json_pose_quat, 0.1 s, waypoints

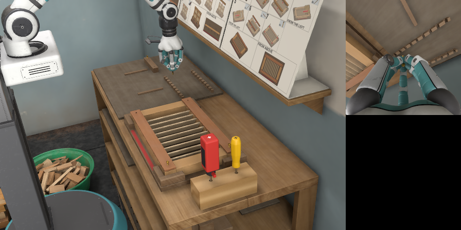R 622 42 145, 0 0 -100, 100 0 0, 0, tips 0 -8 145, 7 -2 146, 4 6 145, -4 6 146, -7 -2 145. Base. Camera 104 -1552 882, 26 82 -50, 94 -34 -8
{"arm": {"position": [0.622, 0.042, 0.145], "rotation": [0.000, 0.706, 0.709, 0.002], "gripper": 0.000, "thumb": [0.000, -0.008, 0.145], "index": [0.007, -0.002, 0.146], "middle": [0.004, 0.006, 0.145], "ring": [-0.004, 0.006, 0.146], "little": [-0.007, -0.002, 0.145]}, "base": [0.000, 0.000, 0.000]}

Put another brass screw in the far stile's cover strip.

{"arm": {"position": [0.622, -0.048, 0.149], "rotation": [0.002, 0.706, 0.708, -0.001], "thumb": [0.000, 0.001, 0.141], "index": [-0.007, 0.003, 0.136], "middle": [-0.003, -0.004, 0.137], "ring": [0.005, -0.007, 0.136], "little": [0.006, 0.002, 0.137]}}
